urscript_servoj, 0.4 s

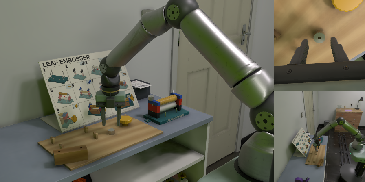R joints -7 45 2 87 -2 48 49, 625 85 58, 0 0 -100, -62 -78 0, 45. Torso joints 501. Base. Camera -312 778 576, 71 -63 -32, -66 -75 0
servoj([-0.1189, 0.7880, 0.0398, 1.5117, -0.0420, 0.8383, 0.8476])
rq_move(151)
set_torso([0.501])
set_base([0.000, 0.000, 0.0000])

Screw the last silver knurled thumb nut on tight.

servoj([-0.1182, 0.8093, 0.0383, 1.5106, -0.0410, 0.8177, 0.8479])
